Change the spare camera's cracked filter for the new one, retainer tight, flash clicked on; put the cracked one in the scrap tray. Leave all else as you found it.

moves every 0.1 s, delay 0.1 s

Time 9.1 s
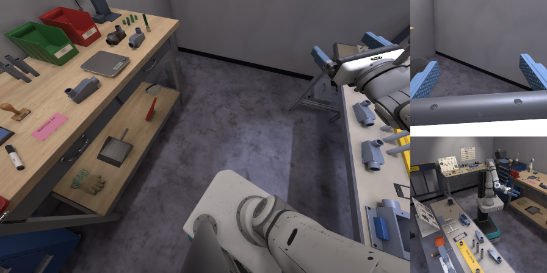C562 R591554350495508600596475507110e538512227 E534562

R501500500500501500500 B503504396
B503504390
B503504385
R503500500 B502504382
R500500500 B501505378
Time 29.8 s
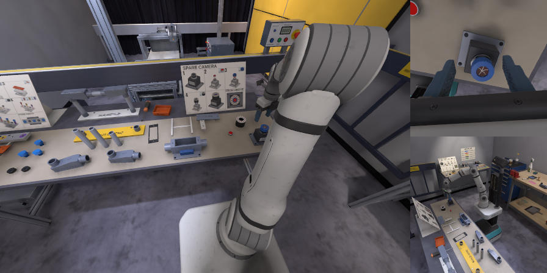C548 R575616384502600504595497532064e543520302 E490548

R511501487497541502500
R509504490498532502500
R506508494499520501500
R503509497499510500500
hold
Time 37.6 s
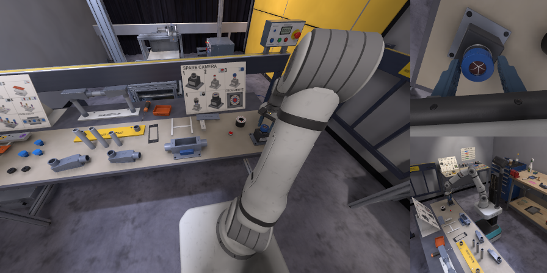C548 R579629379500600500452500588050e547522306 E490548

R500500500500555500500
R500500500500555501500
R500500500500555501500
R500500500500555500500
R500500500500555500500
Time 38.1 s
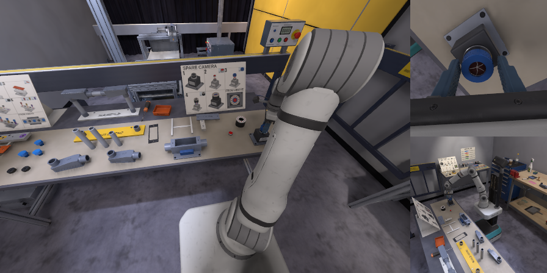C548 R579629379500600500551500586050e547522306 E490548

R500500500500555500500
R500499500500555500500
R500500500500555500500
R500500499500555500500
R500500499500543500500
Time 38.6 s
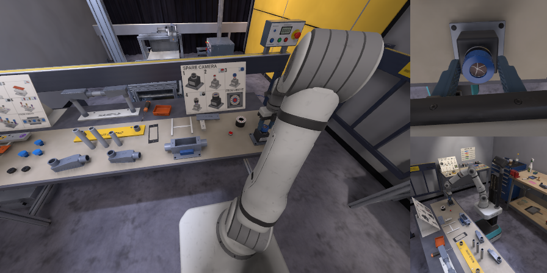C548 R579629379500600500600500499050e547522306 E490548

R500499500500521500500
hold
hold
R500500500500499500480
hold
hold
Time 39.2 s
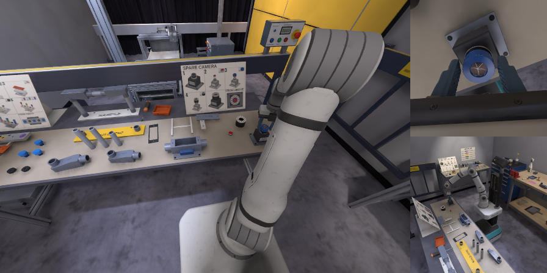C548 R579629379500600500598500481045e547522306 E490548

hold
hold
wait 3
R500500500500477500500
R500500500500454500500
R500500500500446500500
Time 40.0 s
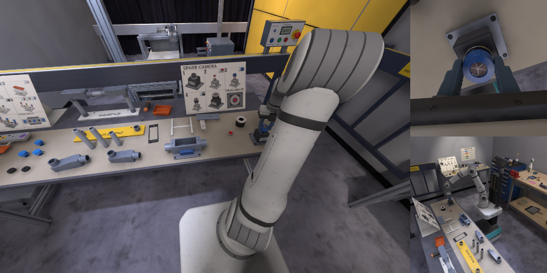C548 R579629379500600500600500505040e547522306 E490548

R500500500500445500500
R501500500501445500500
R501500500501445500500
R501500500500445499500
R501500500500445499500
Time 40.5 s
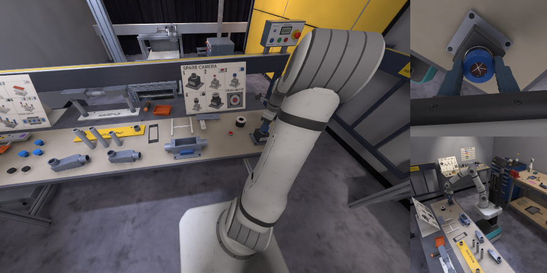C548 R579629379499600500547500588040e547522306 E490548

R502500501500444499500
R502500501501444499500
R502500501501445499500
R502500502501445499500
R501500502501445499500
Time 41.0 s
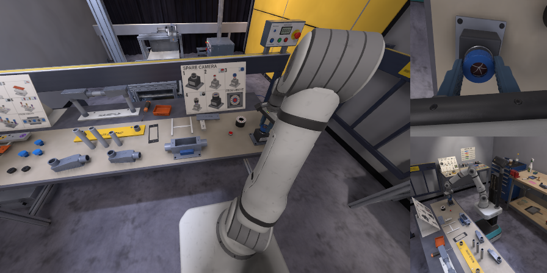C548 R579629379500600500447500585040e547522306 E490548

R501500502501445499500
R501500502501445500500
R501500502501445500500
R501499502501444499500
R500499503501444499500
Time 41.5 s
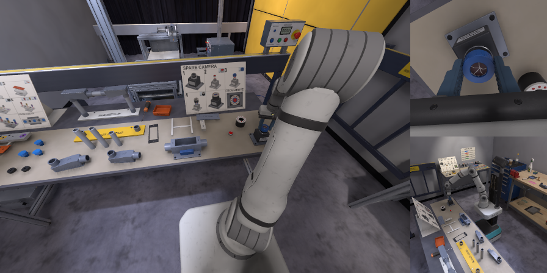C548 R579629379500600500400500497040e547522306 E490548

R500499503501445500500
R500499502501445500500
R500499502501445499500
R499499502501445499500
R499499502501445500500
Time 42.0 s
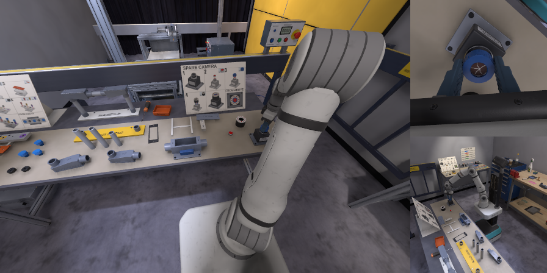C548 R579629379500600500452499412040e547522306 E490548

R499499502501445500500
R499499502501445500500
R499499501501444500500
R499499501501444500500
R499499501501449500500
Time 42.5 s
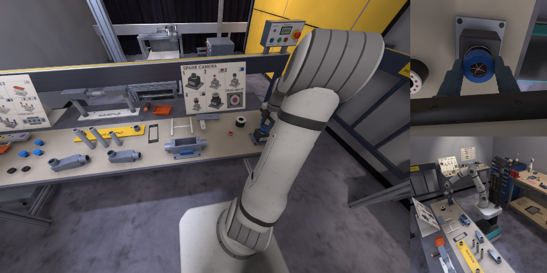C548 R579629379500600499552499415040e547522306 E490548

R499499501501468500500
hold
hold
R499499500501500500500
hold
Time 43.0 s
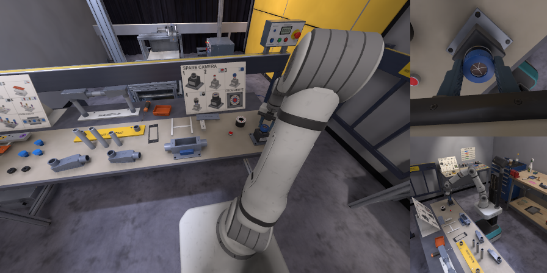C548 R579629379500600500581500441040e547522306 E490548

R499499500500500500510
hold
hold
R500500500
R501500500500505500500
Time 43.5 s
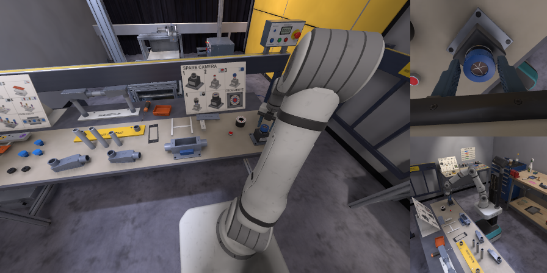C548 R579629379500600500581500441050e547522306 E490548

R500500500500524501500
R500500500501544501500
R500500500500553500500
R500500500500555500500
R500500500500555500500
